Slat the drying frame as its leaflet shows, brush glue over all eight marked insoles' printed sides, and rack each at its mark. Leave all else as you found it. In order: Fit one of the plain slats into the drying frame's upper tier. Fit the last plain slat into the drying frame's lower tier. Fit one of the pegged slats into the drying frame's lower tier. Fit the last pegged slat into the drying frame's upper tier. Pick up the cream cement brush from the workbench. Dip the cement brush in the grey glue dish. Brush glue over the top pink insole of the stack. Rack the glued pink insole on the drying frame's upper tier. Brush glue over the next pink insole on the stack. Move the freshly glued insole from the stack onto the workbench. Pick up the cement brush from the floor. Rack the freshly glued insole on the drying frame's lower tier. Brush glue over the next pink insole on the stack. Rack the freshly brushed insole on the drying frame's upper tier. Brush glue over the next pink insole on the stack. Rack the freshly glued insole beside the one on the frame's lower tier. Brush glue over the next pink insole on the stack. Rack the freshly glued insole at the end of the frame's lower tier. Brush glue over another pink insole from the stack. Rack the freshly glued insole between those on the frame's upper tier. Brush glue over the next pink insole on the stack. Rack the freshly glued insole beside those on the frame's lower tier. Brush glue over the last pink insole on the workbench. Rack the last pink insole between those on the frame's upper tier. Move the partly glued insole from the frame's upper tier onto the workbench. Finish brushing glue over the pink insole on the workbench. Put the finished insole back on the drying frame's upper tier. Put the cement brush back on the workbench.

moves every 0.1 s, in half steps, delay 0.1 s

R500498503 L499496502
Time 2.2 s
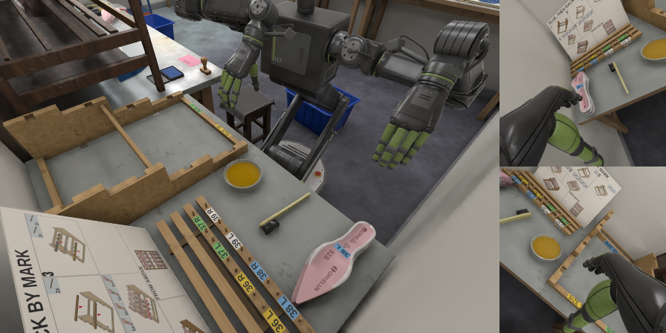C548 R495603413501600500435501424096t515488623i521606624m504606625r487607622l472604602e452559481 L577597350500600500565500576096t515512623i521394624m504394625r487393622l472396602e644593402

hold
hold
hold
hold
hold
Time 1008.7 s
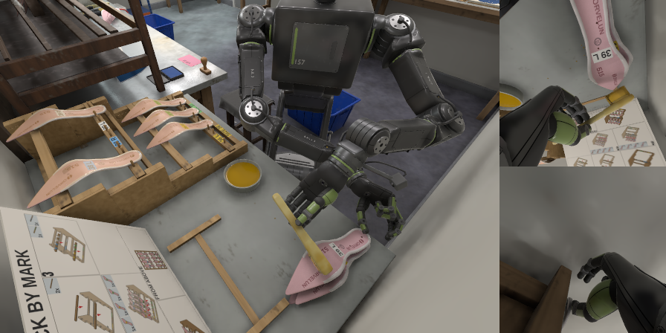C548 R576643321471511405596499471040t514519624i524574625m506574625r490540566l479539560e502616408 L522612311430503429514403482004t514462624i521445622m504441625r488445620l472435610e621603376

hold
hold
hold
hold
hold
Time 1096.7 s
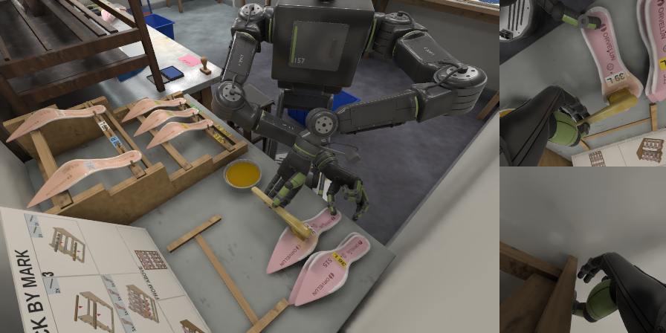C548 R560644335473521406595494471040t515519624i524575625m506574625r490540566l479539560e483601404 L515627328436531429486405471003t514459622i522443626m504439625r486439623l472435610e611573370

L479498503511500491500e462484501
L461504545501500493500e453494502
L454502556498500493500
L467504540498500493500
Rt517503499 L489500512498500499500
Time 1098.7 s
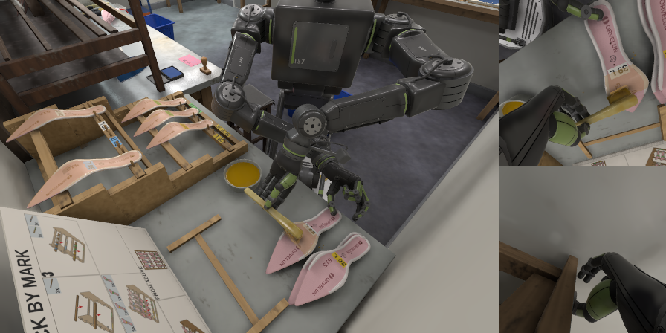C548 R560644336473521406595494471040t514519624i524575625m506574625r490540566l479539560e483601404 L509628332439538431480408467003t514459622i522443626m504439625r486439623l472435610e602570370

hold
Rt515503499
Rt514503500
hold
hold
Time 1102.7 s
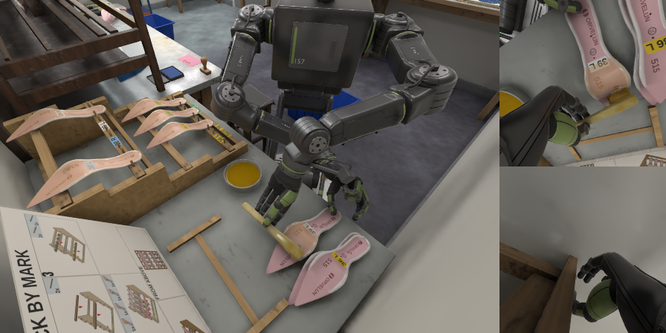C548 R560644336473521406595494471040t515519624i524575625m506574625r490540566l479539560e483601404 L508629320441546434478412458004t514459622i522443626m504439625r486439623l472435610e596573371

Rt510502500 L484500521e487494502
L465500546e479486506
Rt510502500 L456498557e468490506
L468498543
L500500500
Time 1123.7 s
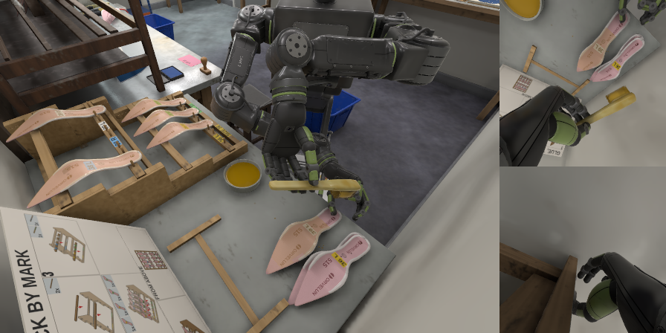C548 R560644336473521406596494471040t514519624i524575625m506574625r490540566l479539560e483601404 L522578313525517405530405491004t515459623i522442626m504439625r486440622l472435610e585557376

L497454503511524475500
L497454503514524475500
L497454503513524476500
L497454503511526475500
L497456503511526475500
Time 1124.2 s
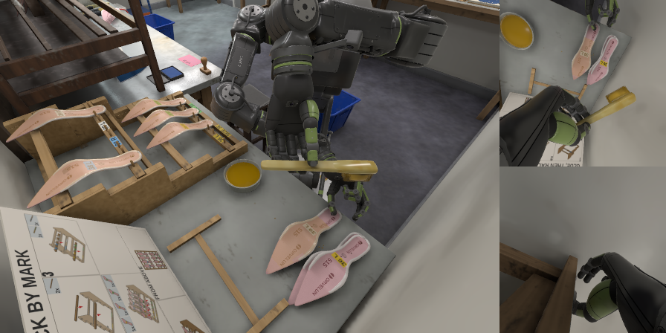C548 R560644336473521406596494471040t514519624i524575625m506574625r490540566l479539560e483601404 L521566314508525403503403475004t515459623i522442626m504439625r486440622l472435610e580549380

L496456502511524475500e469468529
L496458502510522477500e468464533
L497466503506516484500
L500480503504510490500
L502488501502506494500
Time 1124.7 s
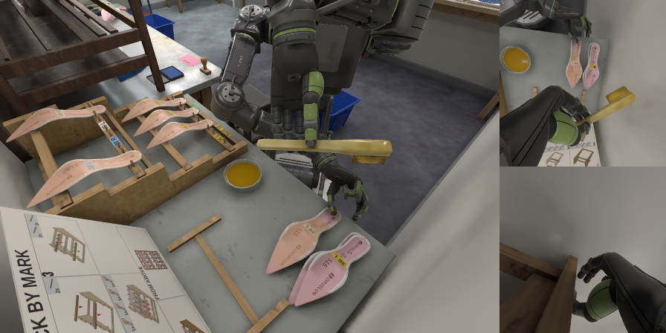C548 R560644336473521406595494471040t514520624i524575625m506574625r490540566l479539560e483601404 L519558314497532405481407469004t515459623i522442626m504439625r486441622l472435610e574542386

L502490501501504496500
hold
hold
L502498501500500500500
hold
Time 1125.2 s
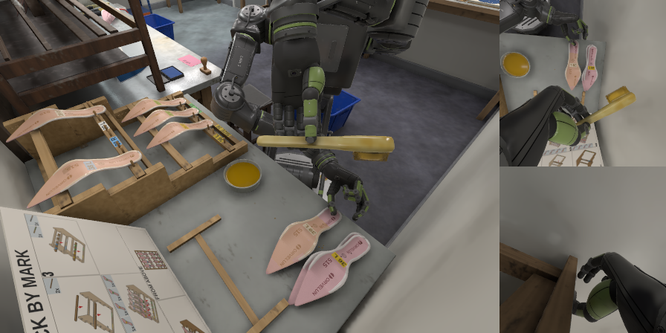C548 R560644336473521406596494471040t514519624i524575625m506574625r490540566l479539560e483601404 L519556314496533406478408468004t515459623i522442626m504439625r486441622l472435610e573542387

L502498501
hold
hold
hold
hold
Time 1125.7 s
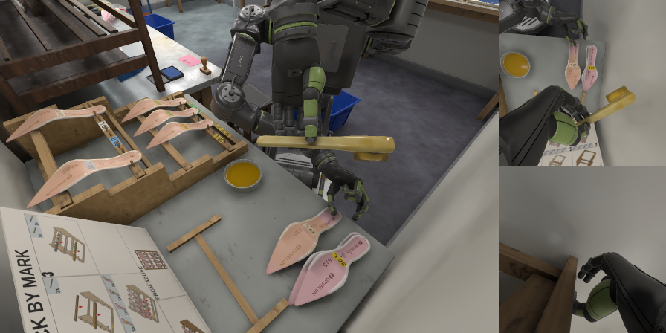C548 R560644336473521406596494471040t514519624i524575625m506574625r490540566l479539560e483601404 L519556314496533406478408468004t515459623i522442626m504439625r486441622l472435610e573542387

hold
hold
hold
hold
hold
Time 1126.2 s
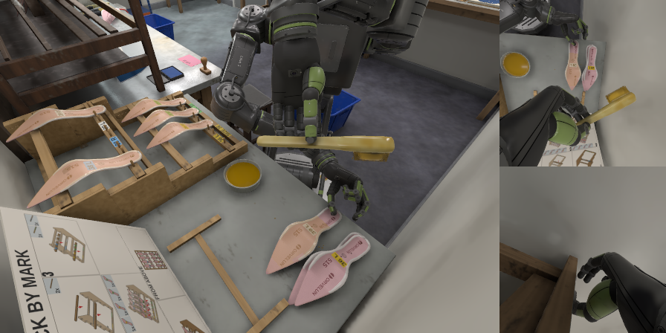C548 R560644336473521406596494471040t514519624i524575625m506574625r490540566l479539560e483601404 L519556314496533406478408468004t515459623i522442626m504439625r486441622l472435610e573542387

hold
hold
hold
hold
hold
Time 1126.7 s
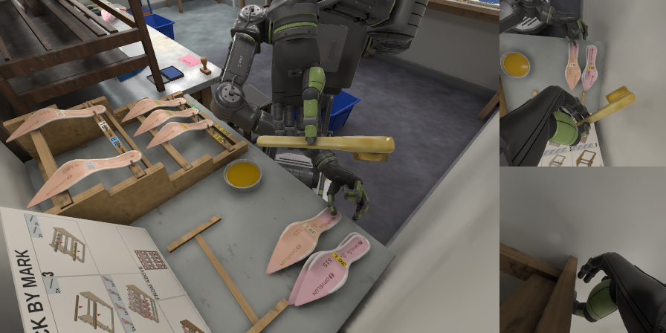C548 R560644336473521406596494471040t514519624i524575625m506574625r490540566l479539560e483601404 L519556314496533406478408468004t515459623i522442626m504439625r486441622l472435610e573542387

hold
hold
hold
hold
hold
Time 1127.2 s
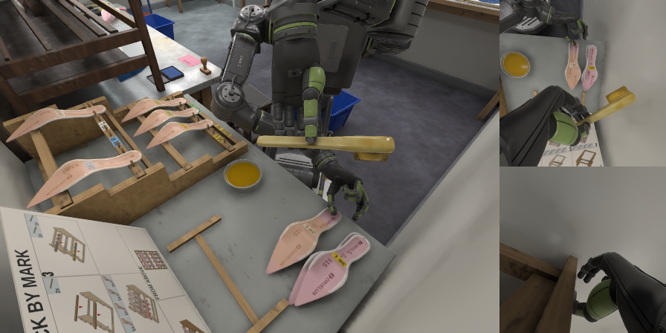C548 R560644336473521406596494471040t514519624i524575625m506574625r490540566l479539560e483601404 L519556314496533406478408468004t515459623i522442626m504439625r486441622l472435610e573542387

hold
hold
hold
hold
hold
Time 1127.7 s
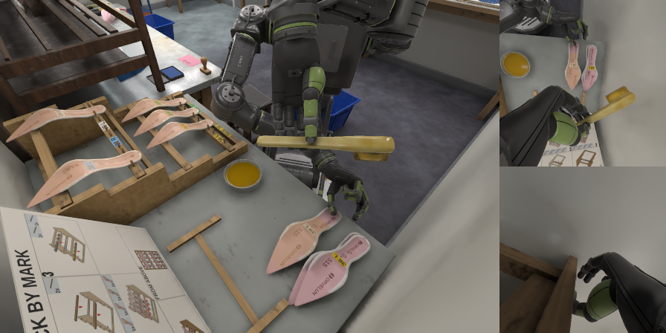C548 R560644336473521406596494471040t514519624i524575625m506574625r490540566l479539560e483601404 L519556314496533406478408468004t515459623i522442626m504439625r486441622l472435610e573542387

hold
hold
L497516503503506503500
L490536505506512505500
L483562504508520509500
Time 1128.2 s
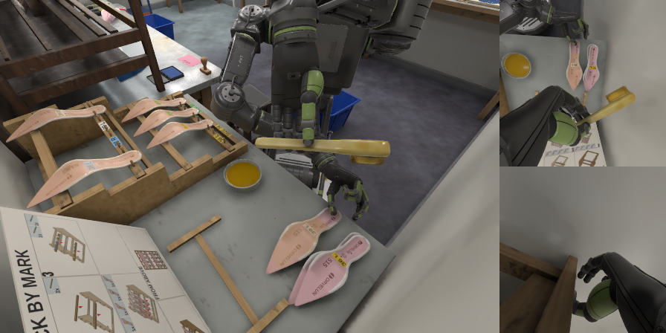C548 R560644336473521406596494471040t514520624i524575625m506574625r490540566l479539560e483601404 L518561315491535407479408467004t515459623i522442626m504439625r486441622l472435610e575543384

L478586504511526512500
L476598506514528515500
L473600506514530515500
Rt509500500 L473602506512532516500
L473600506512532516500
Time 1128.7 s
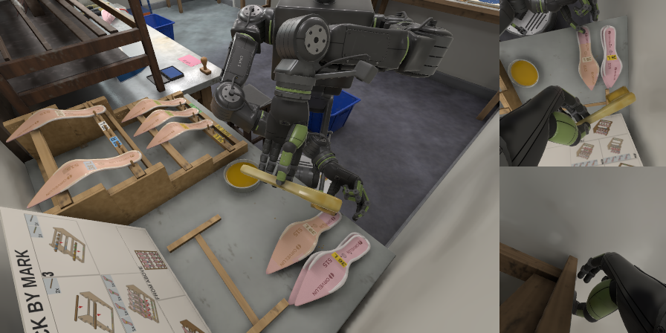C548 R560644336473521406596494471040t514519624i524575625m506574625r490540566l479539560e483601404 L509587316462542418481409462004t515459623i522442626m504439625r486441622l472435610e587558375

L473602506514530515500
L478602507512528513500
L491606513508520509500
L505600515505512504500
L512580516503506503500
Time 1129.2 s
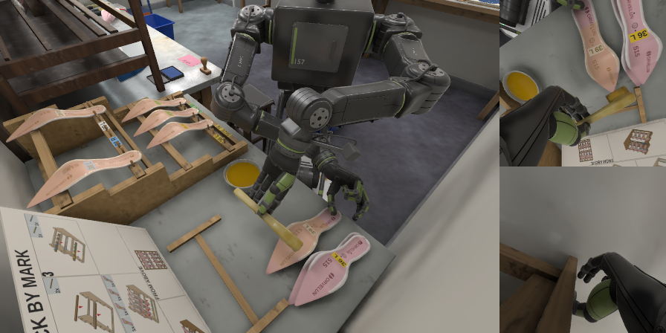C548 R560644336473522406596494471040t514519624i524575625m506574625r490540566l479539560e483601404 L504617319441545433481411458004t515459623i522442626m504439625r486441622l472435610e594576371

L514556515
L508546512
L502540510
L503522503
L508506494
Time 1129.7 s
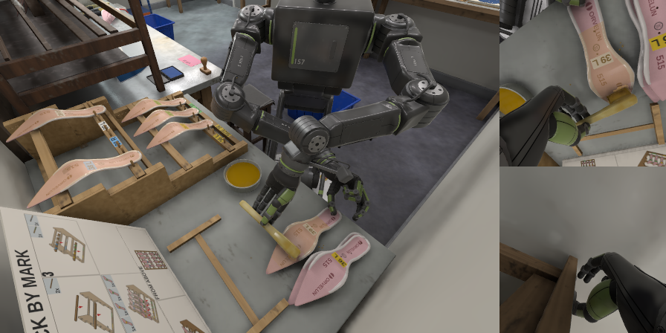C548 R560644336473521406596494471040t514519624i524575625m506574625r490540566l479539560e483601404 L506629321440544433481411458003t514459623i522443626m504439625r486439623l472435610e597583371

L512500489
L511498491
L503498497
L495498506
L489498512
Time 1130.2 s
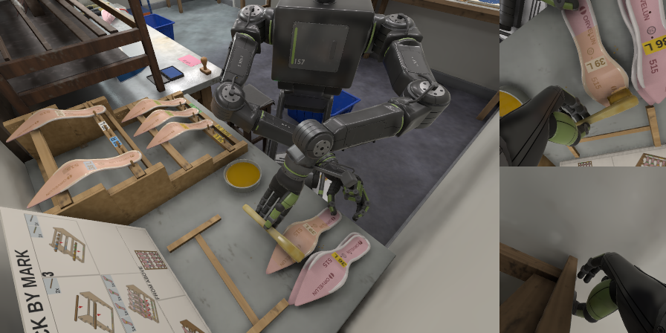C548 R560644335473521406596494471040t514519624i524575625m506574625r490540566l479539560e483601404 L507629320440544433481411458003t514459623i522443626m504439625r486439623l472435610e597583371

L492498512
L499498504
L504498495
L508498491
L508500491
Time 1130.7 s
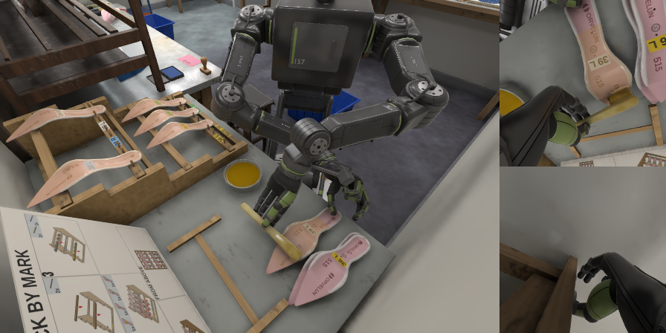C548 R560644336473521406596494471040t514519624i524575625m506574625r490540566l479539560e483601404 L507629320440544433481411458003t514459623i522443626m504439625r486439623l472435610e597583371

Rt510501500 L503500500
L496498507
L494498513
Rt510501500 L494498513
Rt510501501 L499498504
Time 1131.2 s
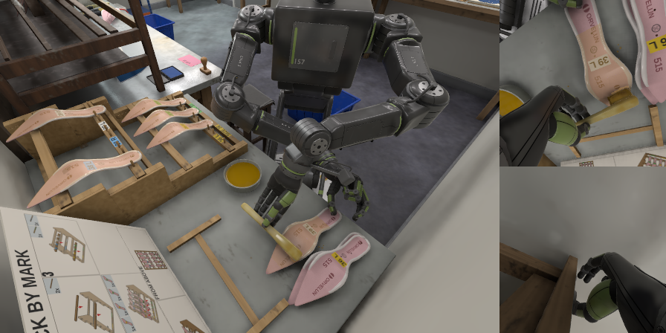C548 R560644336473521406596494471040t514519624i524575625m506574625r490540566l479539560e483601404 L506629321440544433481411458003t514459623i522443626m504439625r486439623l472435610e597583371

L505498494
L509498489
L508498491
L500498500
L495500509
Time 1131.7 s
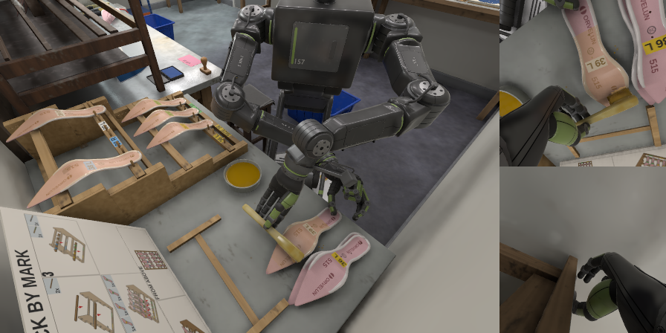C548 R560644336473521406595494471040t514519625i524575625m506574625r490540566l479539560e483601404 L508629319440545433481411458003t514459623i522443626m504439625r486439623l472435610e598583371

L491500513
L489496512
Rt510500499 L493480505
L495468496
L477486490496500502500
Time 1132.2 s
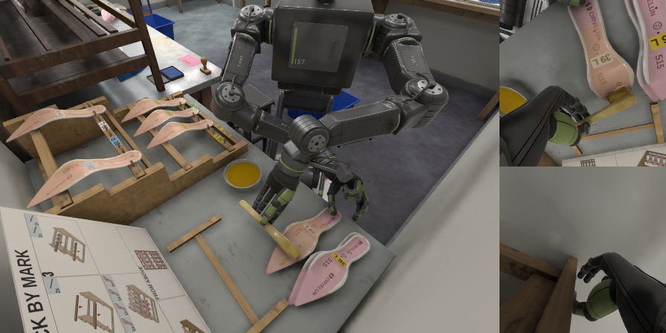C548 R560644336473521406595494471040t514519624i524575625m506574625r490540566l479539560e483601404 L506626321440545433481411458004t515459623i522442626m504439625r486440622l472435610e596581371

L458512490490502502500
L469516496
Rt510501500
hold
L502498501
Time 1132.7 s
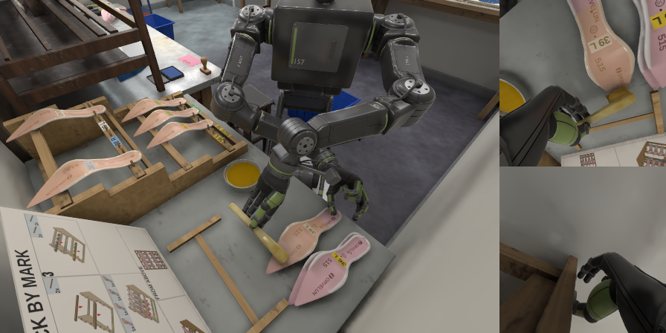C548 R560644335473521406595494471040t514519624i524575625m506574625r490540566l479539560e483601404 L500627319439541432481410462004t515459623i522442626m504439625r486440622l472435610e590583372

hold
hold
L476510497494500500500
L456526493490500502500
L466536499493502502500
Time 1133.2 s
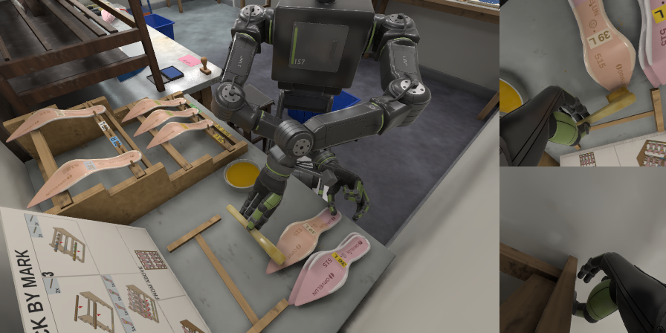C548 R560644335473521406595494471040t514519624i524575625m506574625r490540566l479539560e483601404 L495630318439538431482408465004t515459623i522442626m504439625r486440622l472435610e585584374

Rt510501501 L489536504
L504524498
L511510491
L516500485
L513498485
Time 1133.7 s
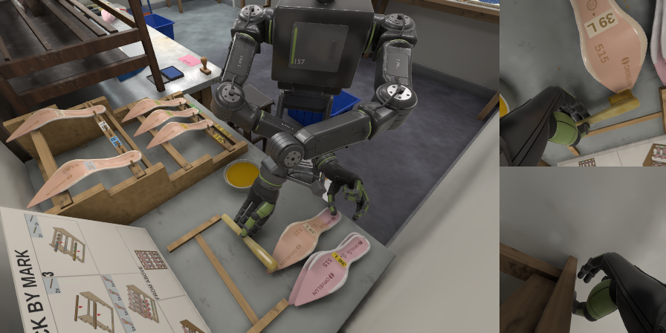C548 R560644336473521406596494471040t514520625i524575625m506574625r490540566l479539560e483601404 L495635317438537431482408466003t513459623i522443626m504439625r486438623l472435610e584587375

L503500497
L492500509
L487500518
L490498515
L497498503
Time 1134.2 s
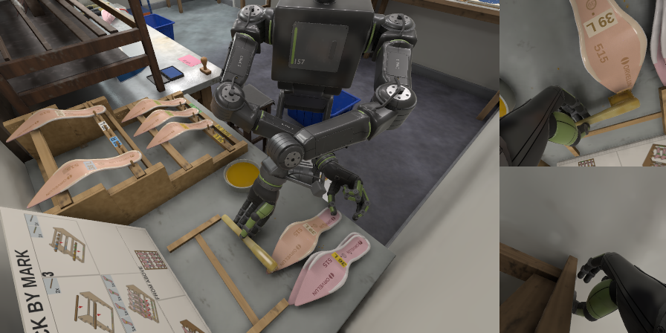C548 R560644336473521406595494471040t514520625i524575625m506574625r490540566l479539560e483601404 L493636318438537431482408466003t514459623i522443626m504439625r486438623l472435610e583587375

L507498492
Rt509500499 L511500488
L511500488
L504498498
L496498510
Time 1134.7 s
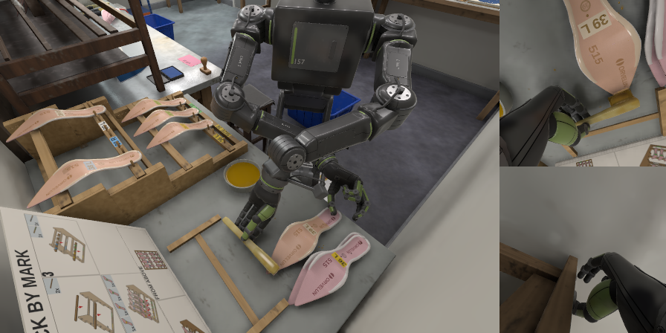C548 R560644335473521406596494471040t514519624i524575625m506574625r490540566l479539560e483601404 L495636316438538431482408466003t513459623i522443626m504439625r486438623l472435610e584587375

L491496516
L490496515
L498498506
L507500495
L512498489
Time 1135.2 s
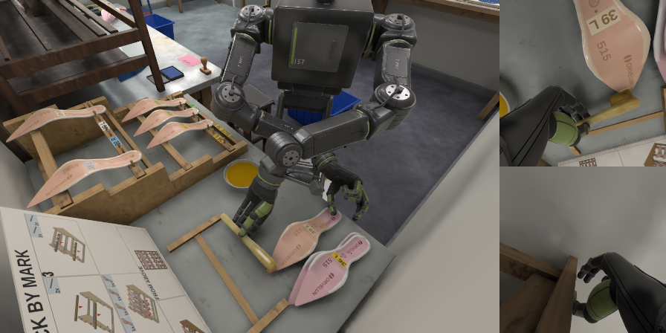C548 R560644335473521406596494471040t514519624i524575625m506574625r490540566l479539560e483601404 L493636317438537431482408466003t513459623i522443626m504439625r486438623l472435610e583587375

Rt510500501 L511494488
L506474490
L504450493
L503436497500498500500
L506430500498496499500
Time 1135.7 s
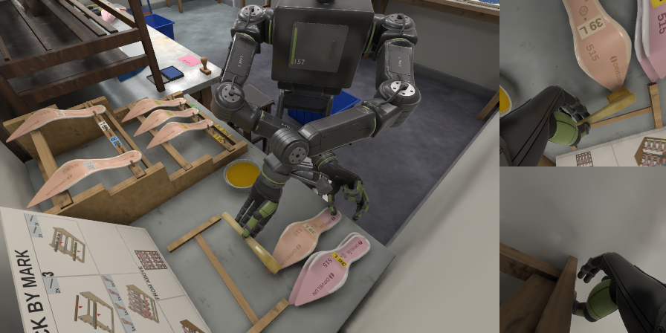C548 R560644336473521406596494471040t514519625i524575625m506574625r490540566l479539560e483601404 L495627315439538431482408466004t515459623i522442626m504439625r486440622l472435610e584583374

L514414502498492496500
L521400503495484493500
L529396504494478492500
L533398502494476489500
L536398502495474488500
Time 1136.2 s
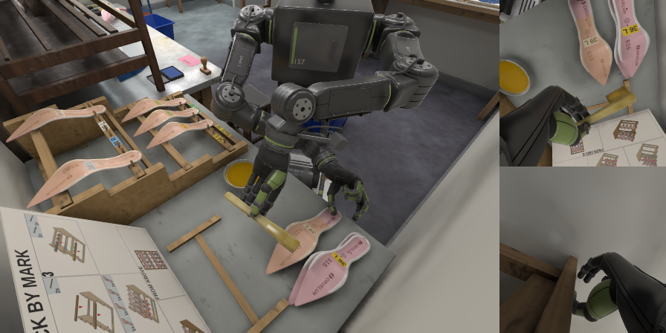C548 R560644336473521406596494471040t514519625i524575625m506574625r490540566l479539560e483601404 L502601315453538420481407467004t515459623i522442626m504439625r486440622l472435610e585567374

L534398503495474488500
L534396501492474488500
L534398501492474488500
L534400501494474489500
L534402501494474489500
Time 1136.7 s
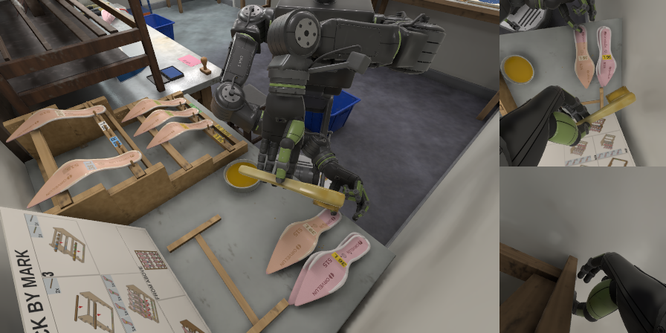C548 R560644336473521406595494471040t514519625i524575625m506574625r490540566l479539560e483601404 L513573314478537410479408468004t515459623i522442626m504439625r486440622l472435610e580550379

L531412501494476489500
L526426501494480492500
L517450502497488495500
L510474501498494496500
L504490501
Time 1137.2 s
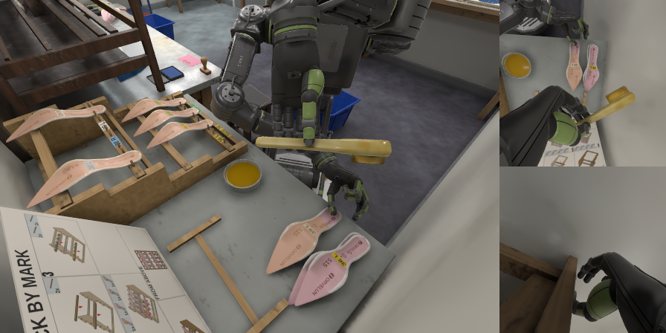C548 R560644336473521406596494471040t514520625i524575625m506574625r490540566l479539560e483601404 L519557314495534406478408468004t515459623i522442626m504439625r486440622l472435610e573542387

L502496501
Rt509500499
hold
hold
Rt509500500
